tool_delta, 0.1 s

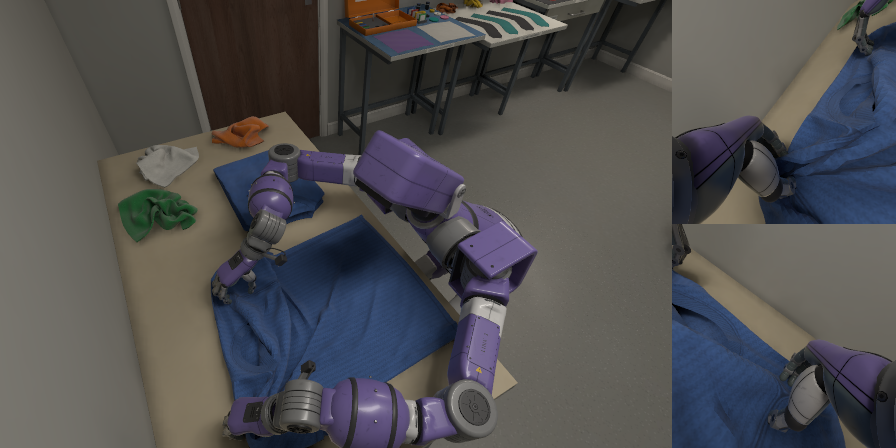R -241 875 564, -3 100 -2, -88 -3 -48, 45, tips 15 17 125, 21 77 125, 4 77 126, -13 77 122. L -154 868 247, -4 100 0, 99 4 -11, 26, tips 16 -29 123, 21 -69 124, 4 -71 125, -13 -71 122. Base. Camera 1697, 1 73 69, 100 -2 0

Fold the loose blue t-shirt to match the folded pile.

R500500500500500500501t500500500i500500500m500500500r500500500 L500500500500500500506t500505501i500498501m500499501r500501500
